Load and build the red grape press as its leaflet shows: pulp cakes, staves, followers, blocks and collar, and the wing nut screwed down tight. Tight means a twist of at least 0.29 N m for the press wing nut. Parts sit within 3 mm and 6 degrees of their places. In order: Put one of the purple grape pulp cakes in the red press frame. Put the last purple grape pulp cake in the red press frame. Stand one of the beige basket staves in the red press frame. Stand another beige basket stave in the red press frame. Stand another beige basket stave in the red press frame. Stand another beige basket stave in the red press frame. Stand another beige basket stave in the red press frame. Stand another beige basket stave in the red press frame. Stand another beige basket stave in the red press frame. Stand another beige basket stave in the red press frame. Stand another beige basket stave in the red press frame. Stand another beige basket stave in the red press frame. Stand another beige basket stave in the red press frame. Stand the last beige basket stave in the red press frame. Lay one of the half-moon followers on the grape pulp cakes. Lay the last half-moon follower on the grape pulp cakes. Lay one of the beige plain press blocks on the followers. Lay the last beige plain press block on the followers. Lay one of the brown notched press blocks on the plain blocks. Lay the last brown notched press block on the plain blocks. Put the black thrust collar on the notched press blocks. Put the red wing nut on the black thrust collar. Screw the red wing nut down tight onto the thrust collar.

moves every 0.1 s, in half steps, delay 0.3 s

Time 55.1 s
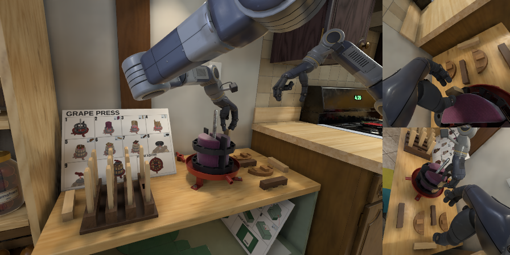C514 R598509430500600500401500513069t515504624i524589626m506588625r490540566l479539559e672508400 L540538438501600501421502439028t515476624i523432626m507432626r490459561l478460555e473492360

L400478502500508500500l500500502e482492478
L395494501500508500500r500500502e485496479
L394500497498508501500e488496482
L396500490498510501500r500501501l501500501e488494482
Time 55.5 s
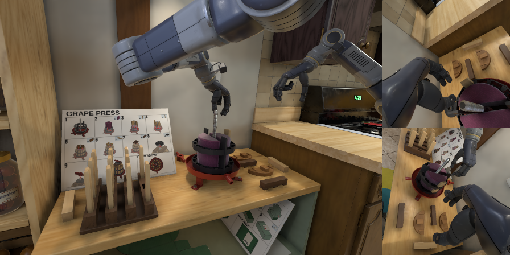C514 R598509430500600500401500513069t515504624i524589626m506588625r490540566l479539559e672508400 L526525439501600501418502442027t516474624i524432626m507433626r490459564l478460557e469487356

L398500480500510500500r500501501e487496477
L401498470500510500500e485492476
L404498459500508503500l500501501
L410498450500508503500
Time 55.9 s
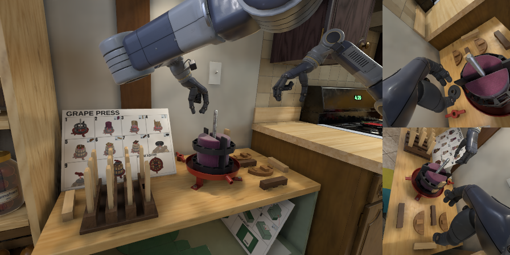C514 R597509430500600500401500513069t515504624i524589626m506588625r490540566l479539559e673508400 L503525438501600501415502448026t516474624i524432626m507433626r490459566l478460559e466487351

L415500438498508501500
L423500429498510501500e483498454
L429500424498510501500e484496449
L434502420498508501500e487500446
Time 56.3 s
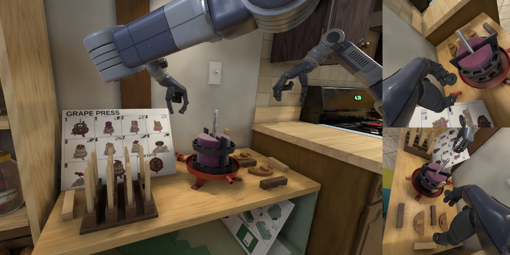C514 R597509429500600500401500513069t515504624i524589626m506588625r490540566l479539559e672508400 L482525429501600501411501454026t515474624i524432626m507433626r490460566l478461560e462487342

L438516422498508501500e491504448
L443534428500508500500
L458560449
L476578468498502501500
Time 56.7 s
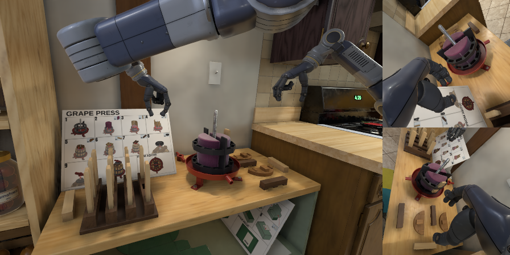C514 R597509429500600500401500513069t515504624i524589626m506588625r490540566l479539559e672508400 L467526412500600501409500460026t515474624i524432626m507433626r490460566l478461560e459487330

L490572485
L499552496e505514503
L503526500e502504506
hold
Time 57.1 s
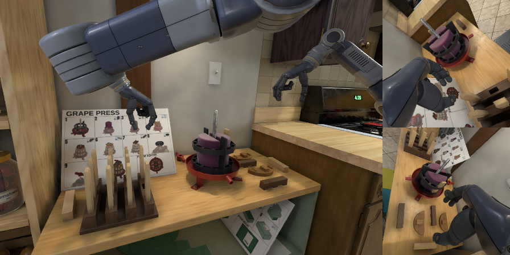C514 R597509429500600500401500513069t515504624i524589626m506588625r490540566l479539559e672508400 L458540402500600500407500463026t515474624i524432626m507433626r490460566l478461560e461494325

hold
hold
hold
hold
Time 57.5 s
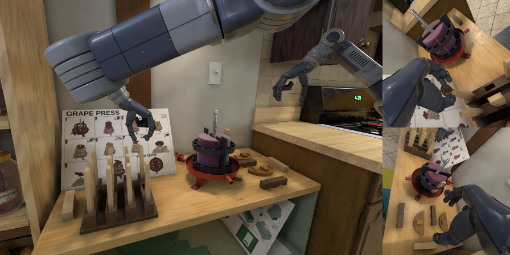C514 R597509429500600500401500513069t515504624i524589626m506588625r490540566l479539559e672508400 L458545402500600500407500463026t515474624i524432626m507433626r490460566l478461560e461494325

hold
L504498499
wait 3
L500520497
L502542496
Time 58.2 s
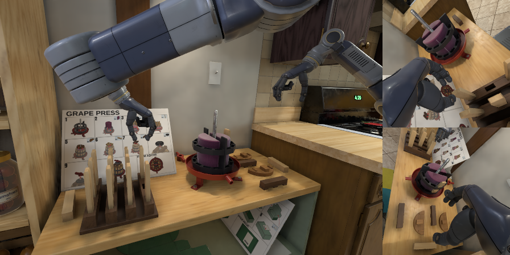C514 R597509429500600500401500513069t515504624i524589626m506588625r490540566l479539559e672508400 L459545402500600500407500463026t515474624i524432626m507433626r490460566l478461560e461494325

L502546496
L500540497
L502522499
hold
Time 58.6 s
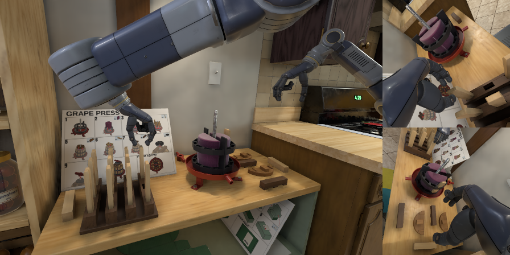C514 R597509429500600500401500513069t515504624i524589626m506588625r490540566l479539559e672508400 L459552402500600500407500463026t515474624i524432626m507433626r490460566l478461560e462497326

L502498499
hold
Lt500496500i500506500m500505500
Lt500495500m500506500
Li500507500m500506500
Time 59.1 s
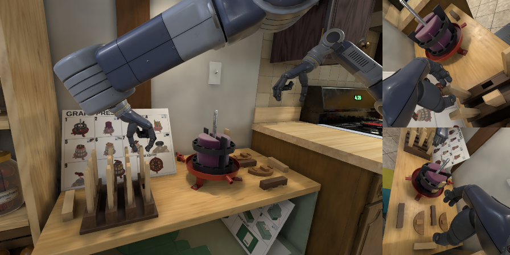C514 R597509429500600500401500513069t515504624i524589626m506588625r490540566l479539559e672508400 L459555402500600500407500463026t515474624i524432626m507433626r490460566l478461560e463499326

Lt499496500i500507500m500506500
Lt499496500i500507500m500506500
Lt500496500i499507500m500506500
Lt500498500i499507499m500506499
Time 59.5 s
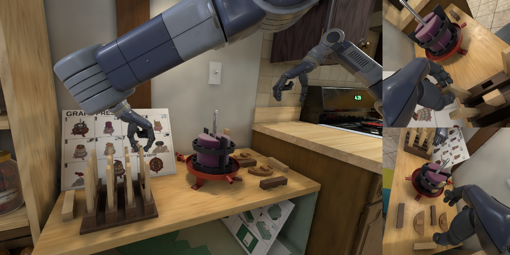C514 R597509429500600500401500513069t515504624i524589626m506588625r490540566l479539559e672508400 L459555402500600500407500463014t515469624i524440626m507439626r490460566l478461560e463499326

Lt501496499i499504499m499502499
Lt501488496i499505497m499504497r500500498l501499498
Lt502480493i498507496m499506496r500500497
L502496499t502479493i498509496m500508496l501499497
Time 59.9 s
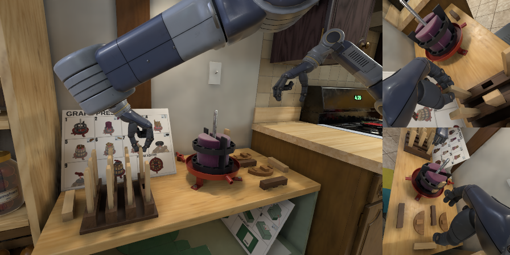C514 R597509429500600500401500513069t515504624i524589626m506588625r490540566l479539559e672508400 L459555402500600500407500463009t515469625i524445626m507444626r490460566l478461560e463499326

L503474497t502481493i498510496r500500497l501500497
L503448497m499509496r500500497e488476495
L500424497500498500500r500500497l500500498e483466496
L506408501t502482494r500500497l500500498e485464497
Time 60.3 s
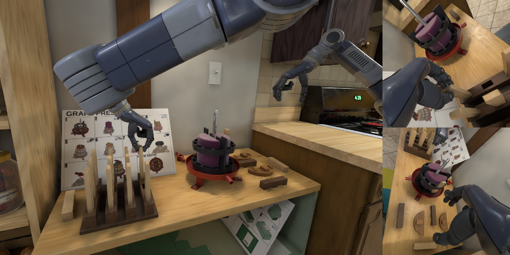C514 R597509430500600500401500513069t515504624i524589626m506588625r490540566l479539559e672508400 L459553402500600500407500463007t515466624i524444626m507444625r490460563l479460557e463498326

L526408512500490500500e487470497
L549420525500480500500r500499497l500499498e492480496
L565438535500472500500e497490500
L578450542500466500500e499496506
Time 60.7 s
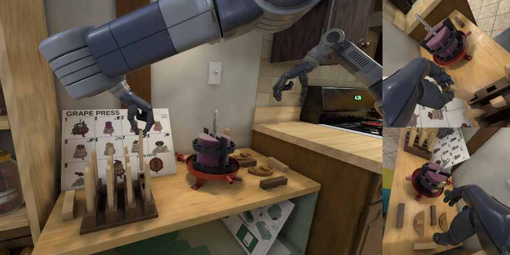C514 R597509429500600500401500513069t515504624i524589626m506588625r490540566l479539559e672508400 L461535403499600500409500459007t515466624i524445625m506444625r490460560l479460554e459491324

L582456544502464499500r500499498l500499498e499496508
L582456544502464499500e498490517
L582456544500464497500e498484525
L584456545502464499500r499499499e498478535
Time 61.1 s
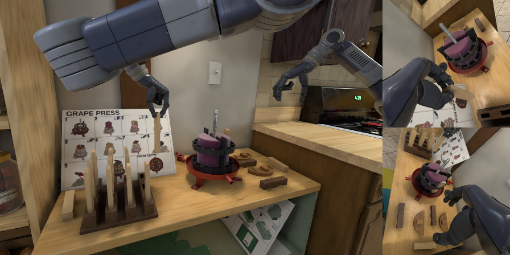C514 R597509429500600500401500513069t515504624i524589626m506588625r490540566l479539559e672508400 L477523412499600500421499439007t515466624i524445625m506444625r490459558l478459552e459489324

L582458544500464500500e499472543
L582458544500464500500e501464551
L584458545502466499500e506460560
L587462545502468499500e511460566
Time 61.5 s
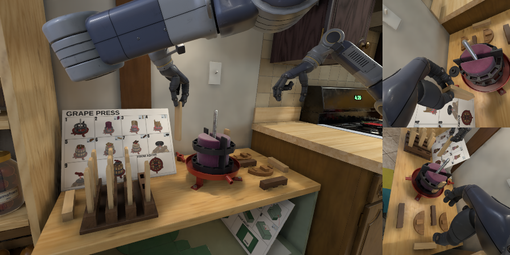C514 R597509429500600500401500513069t515504624i524589626m506588625r490540566l479539559e672508400 L494514422499600500440499420007t515466624i524445625m506444625r490458556l478458551e458484332

L588472547502476499500e520466574
L588482547500486500500e528474578
L587492545500494500500e535480577
L582498544e540484573
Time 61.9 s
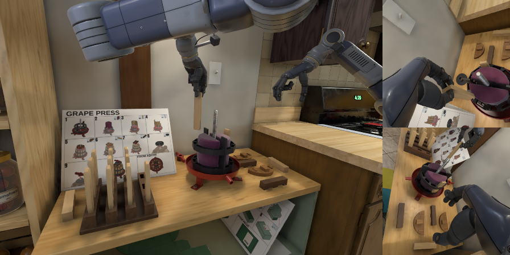C514 R597509429500600500401500513069t515504624i524589626m506588625r490540566l479539559e672508400 L513507433500600500459500409007t515466624i524445625m506444625r490458556l478458551e461476346

L565498535e534486557
L547498523e529496541
L523498509e514498520
L507498499e505500506
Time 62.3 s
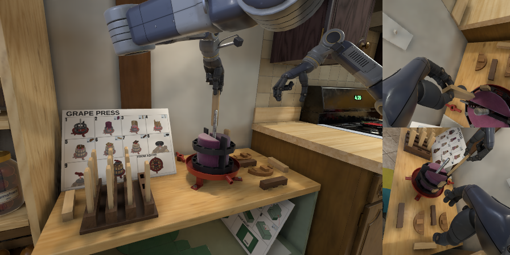C514 R598509430500600500401500513069t515504624i524589626m506588625r490540566l479539559e672508400 L530506443500600499461499408007t515466624i524445625m506444625r490458556l478458551e469471362

hold
hold
hold
hold
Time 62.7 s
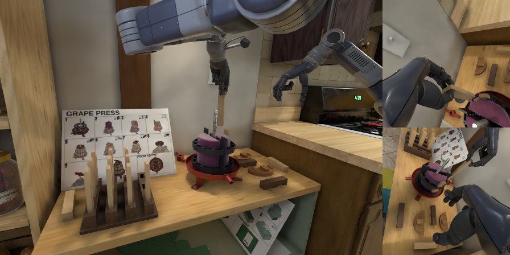C514 R597509430500600500401500513069t515504624i524589626m506588625r490540566l479539559e672508400 L533505444500600500461500408007t515466624i524445625m506444625r490458556l478458551e471471364

L499500498
L497500497
Lt501482493i497511496r500499500
hold
hold
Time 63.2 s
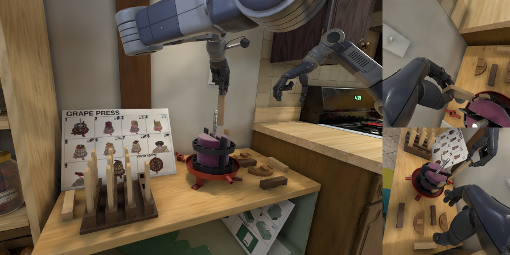C514 R598509430500600500401500513069t515504624i524589626m506588625r490540566l479539559e672508400 L533506444500600500461500408007t515466624i524445625m506444625r490458556l478458551e470471364

L502502499501494502500
L501510502503492503500
L503522500
L502534499501498502500
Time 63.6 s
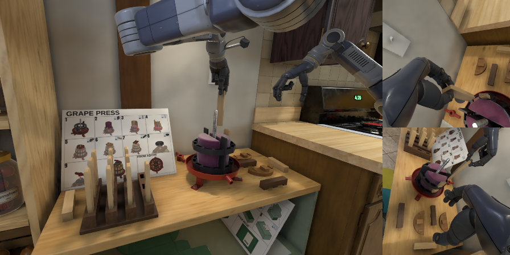C514 R597509430500600500401500513069t515504624i524589626m506588625r490540566l479539559e672508400 L533506444499600500463500407007t514466624i524445626m506444625r490457556l478458551e470471364

L500544497
L499548496
L499538496e498514494
L499524496e502510499
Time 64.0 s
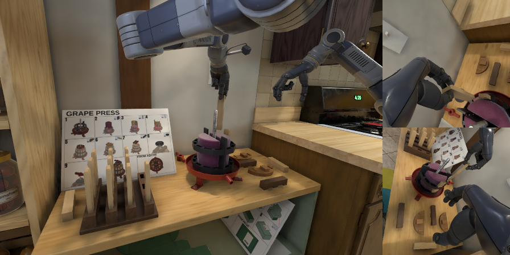C514 R598509430500600500401500513069t515504624i524589626m506588625r490540566l479539559e672508400 L533513445498600501465500406007t514466624i524445626m506444625r490457556l478458551e471475364

L499514498e503510500
L500510497e499504498
L500510497e499502498
L500510497e503510500
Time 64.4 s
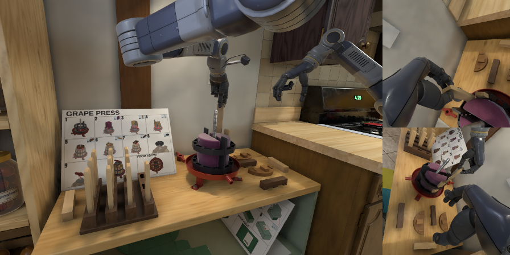C514 R597509430500600500401500513069t515504624i524589626m506588625r490540566l479539559e672508400 L533520445498600501465500406007t514466624i524445626m506444625r490457556l478458551e471478363

L499510496e503508500
hold
hold
hold
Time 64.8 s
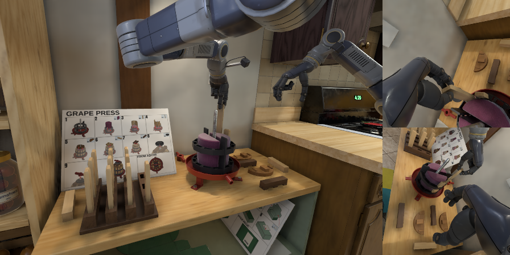C514 R598509429500600500401500513069t515504624i524589626m506588625r490540566l479539559e672508400 L533521445498600502465501406007t514466624i524445625m506444625r490457556l478458551e471478363

L500500497
L499492496
L500490497
hold
hold
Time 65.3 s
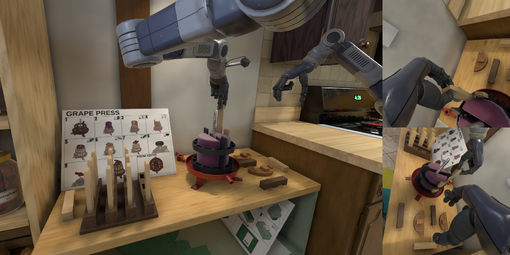C514 R597509430500600500401500513069t515504624i524589626m506588625r490540566l479539559e672508400 L533520445498600501465500406007t513466624i524445626m506444625r490457556l478458551e471478363

R500498497
hold
L497498497503496497500
L499498496505494496500
L499500496
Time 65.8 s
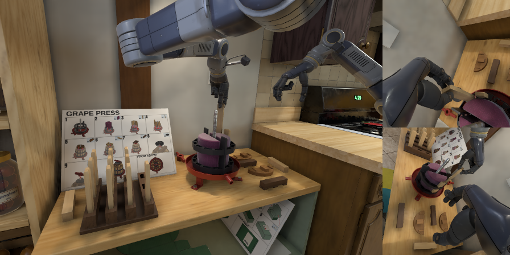C514 R598509430500600500401500513069t515504624i524589626m506588625r490540566l479539559e672508400 L533519445498600501465500406007t513466624i524445626m506444625r490457556l478458551e471478363

L500502497503498500500
L502504499t503482494m500509496
L500506497
L500510497
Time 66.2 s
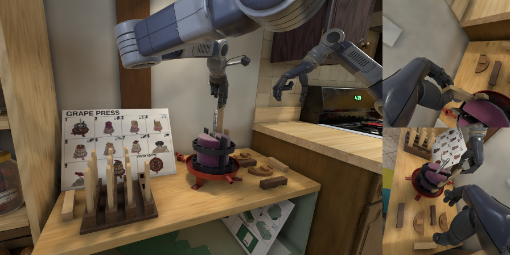C514 R597509430500600500401500513069t515504624i524589626m506588625r490540566l479539559e672508400 L533520444499600503468503405007t513466624i524445626m506444625r490457556l478458551e470479362

L500510497
L500506497
hold
hold
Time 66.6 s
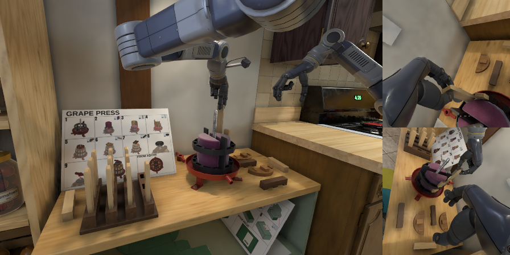C514 R598509430500600500401500513069t515504624i524589626m506588625r490540566l479539559e672508400 L533521445499600504468503405007t514466624i524445625m506444625r490457556l478458551e470480362

hold
L499512498
L499530498
L499544498e503518497
L500550497e503518497
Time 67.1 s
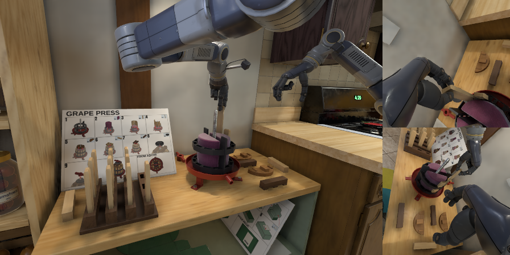C514 R598509430500600500401500513069t515504624i524589626m506588625r490540566l479539559e672508400 L533522445499600504468503405007t514466624i524445625m506444625r490457556l478458551e470481362

L500550497
L500548497
L499540498
L497532497t504481494
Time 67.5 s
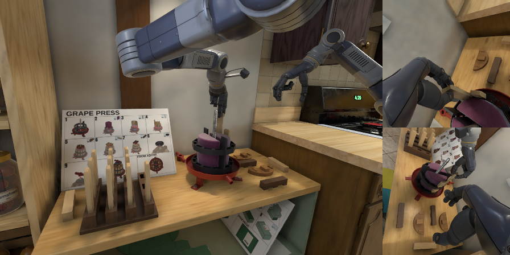C514 R597509430500600500401500513069t515504624i524589626m506588625r490540566l479539559e672508400 L533532445499600504468503405007t514466624i524445625m506444625r490457556l478458551e471486361

L499528496
L500528497
L500526497
L500520497
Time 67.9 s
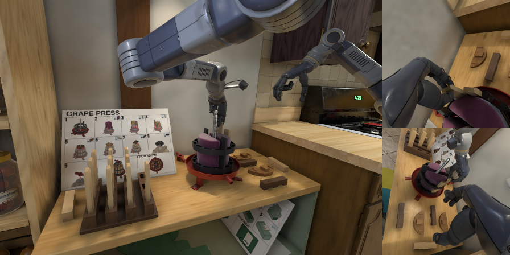C514 R598509430500600500401500513069t515504624i524589626m506588625r490540566l479539559e672508400 L533541445499600504468503405007t514466624i524445626m506444625r490457556l478458551e472490359

hold
hold
hold
Lt502486496i498508497m500507497
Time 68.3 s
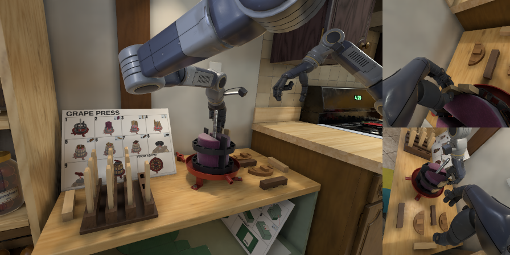C514 R597509430500600500401500513069t515504624i524589626m506588625r490540566l479539559e672508400 L533546445499600504468503405007t514466624i524445626m506444625r490457556l478458551e473493359

L500500497t501495499i499503499m500502499
Lt500501500i500499500m500499500
L500500497t500502500i500498500m499498500
Lt500504500i500497500m500497500
L500496497t500505500i500496500m500496500
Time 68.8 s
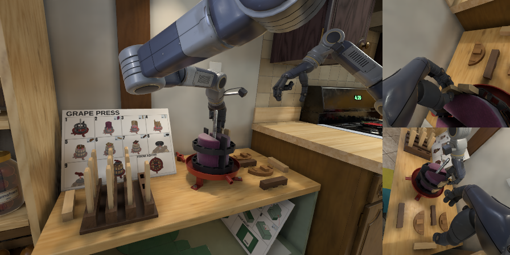C514 R598509430500600500401500513069t515504624i524589626m506588625r490540566l479539559e672508400 L533546445499600504468503405009t514467624i524444626m507443626r490457556l478458551e473493359

L497476497t501510500i500490499m500491499r500501502l501502502e497482505
L492456496500502500500t501507500r500502506l501502505e488472502
L459458487500510500500t501502500r500501504l500501504e474474478
L424470477499520498500i500498500r500501503l500501503e461480449
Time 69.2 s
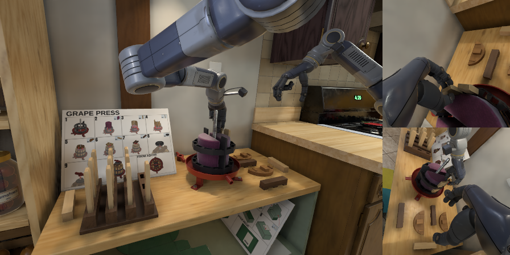C514 R597509430500600500401500513069t515504624i524589626m506588625r490540566l479539559e672508400 L533544445499600504468503405019t514472624i524439626m506438626r490457556l478459551e472491359

L401478470499524498500r500500502l500500502
L392484467499526498500t500499500
L394490466498528501500r500500502l500500502
L397494463498530501500r500500502e482504447
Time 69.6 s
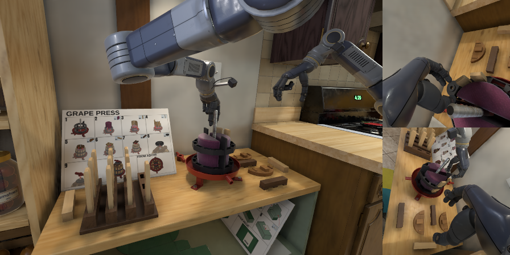C514 R598509430500600500401500513069t515504624i524589626m506588625r490540566l479539559e672508400 L519537441500600503457503410027t515474624i524433625m506432625r490459561l478461556e465487350

L399496459498530501500r500500502l500500502e487506453
L399500453500528500500r500500502l501500502e491508461
L403504448497528500500e493506467
L403508445498528501500e496504473
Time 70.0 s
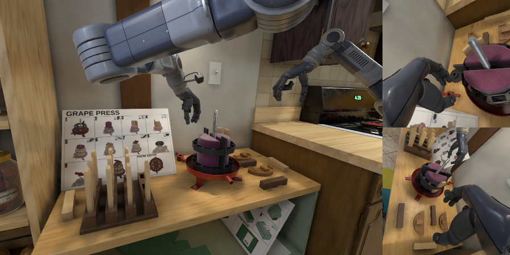C514 R597509430500600500401500513069t515504624i524589626m506588625r490540566l479539559e672508400 L496535433500600502439502421027t515474624i524433625m506432625r490459564l478461558e461488337

L408512441498530501500r500501501e497502477
L412516438498530501500e498500481
L416520432498528501500e497498484
L419522430498526501500e497498487
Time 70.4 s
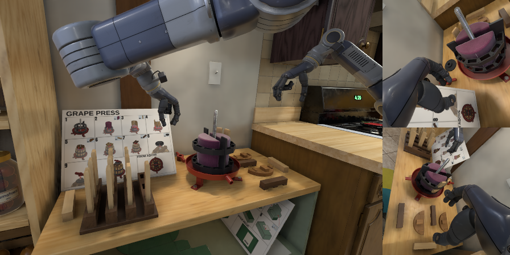C514 R597509430500600500401500513069t515504624i524589626m506588625r490540566l479539559e672508400 L475537421501600502424502436027t515474624i524433625m506432625r490459565l479461560e460489330

L422524430498526501500e496494493
L424522433498526501500
L440518446498522501500
L458512462498516501500
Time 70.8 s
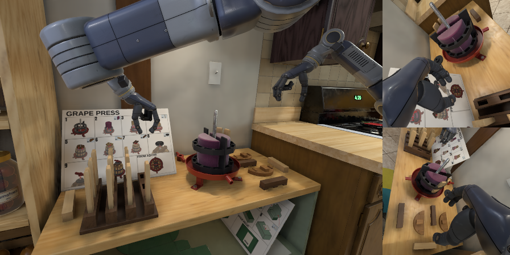C514 R597509429500600500401500513069t515504624i524589626m506588625r490540566l479539559e672508400 L457542406501600501412501452027t515474624i524433625m506432625r490460566l479461560e459489325

L481506480
hold
hold
L502498499
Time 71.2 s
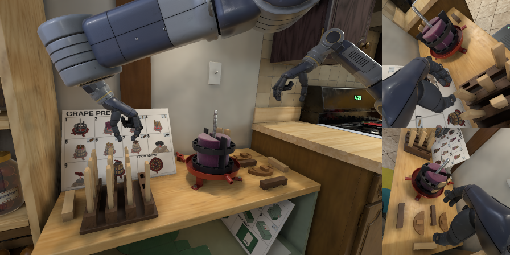C514 R597509430500600500401500513069t515504624i524589626m506588625r490540566l479539559e672508400 L447545398501600500407501463027t515474624i524433625m506432625r490460566l479461560e459488326

L502502499
L500520497
L502538496
L503544497500498500500
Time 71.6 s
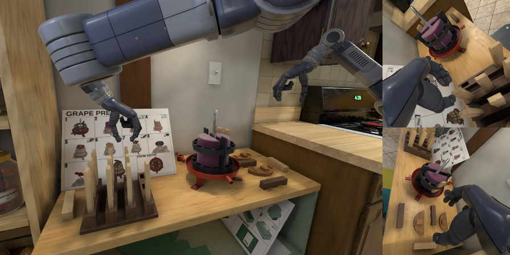C514 R597509429500600500401500513069t515504624i524589626m506588625r490540566l479539559e672508400 L447545397500600500407500463027t515474624i524433625m506432625r490460566l479461560e459488326

L503540497e505512506
L503524497
hold
hold
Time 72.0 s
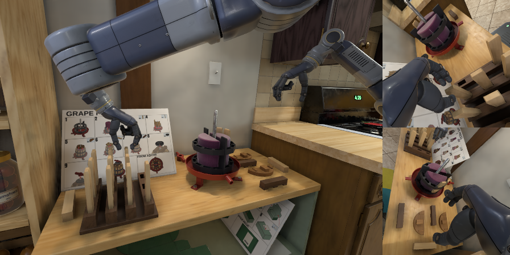C514 R597509430500600500401500513069t515504624i524589626m506588625r490540566l479539559e672508400 L447554397501600500407501462027t515474624i524433625m506432625r490460566l479461560e460492327

hold
hold
hold
L503496500
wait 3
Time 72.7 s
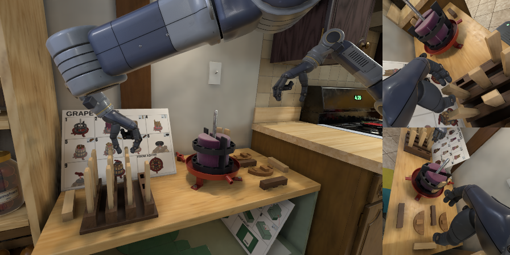C514 R597509430500600500401500513069t515504624i524589626m506588625r490540566l479539559e672508400 L447555397500600500407500462027t515474624i524433625m506432625r490460566l479461560e460492327

Lt500496500i500504500m500504500
hold
Lt500496500i500504500m500504500
Lt500496500i500504500m500504500
Li500504500m500504500
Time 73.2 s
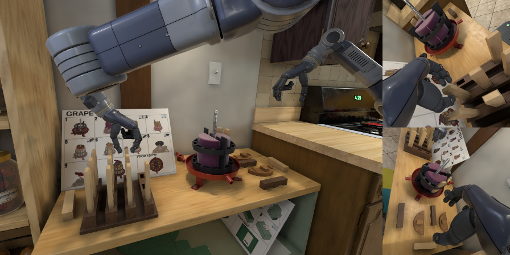C514 R597509430500600500401500513069t515504624i524589626m506588625r490540566l479539559e672508400 L447555397500600500407500462021t515471624i524436625m506435625r490460566l479461560e460492327

Lt500497500i500504500m500504500
Lt500496500i500504500m500504500
Li500504500m500504500
Lt499498500i500505500m500504500
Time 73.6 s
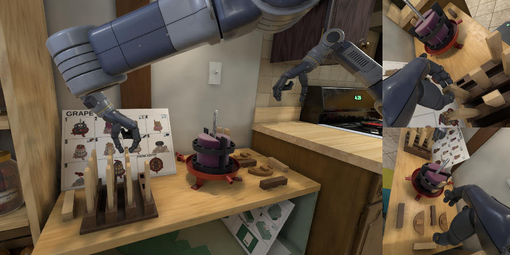C514 R597509430500600500401500513069t515504624i524589626m506588625r490540566l479539559e672508400 L447555397500600500407500462013t515468624i524440625m506440625r490460566l479461560e460492327

Lt500497499i499501499m500501499
Lt501489496i499503498m500503498r500500498l500500498
Lt502482494i498506497m500506497r500500497
L502484499t502482493i498508497m499508496l501500497
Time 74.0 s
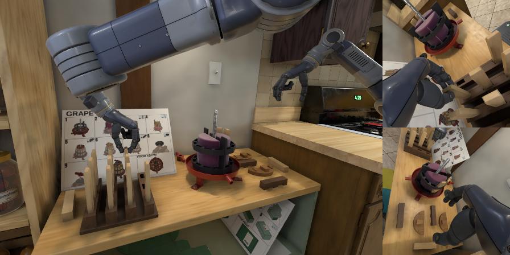C514 R597509429500600500401500513069t515504624i524589626m506588625r490540566l479539559e672508400 L447555397500600500407500462009t515467625i524443626m506442625r490460566l479461560e460492327

L502460499t501483494i498509497r500500497
L503430497r500500497l501499497
L504408499e487460490
L518404509500492500500r500500497l500500498e489460483
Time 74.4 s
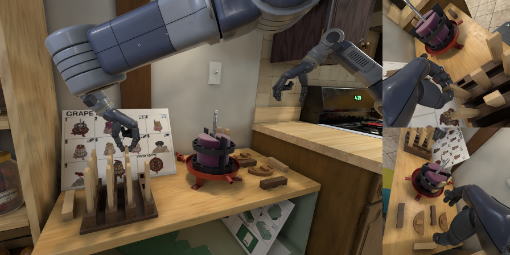C514 R597509430500600500401500513069t515504624i524589626m506588625r490540566l479539559e672508400 L447551397500600500407500462007t516464624i523442625m506442625r490460563l479461557e460491326

L543420524500480500500r500499497l500500498e492474481
L563440536500470500500
L574456543500464500500r500499498l500499498
L577464546500462500500
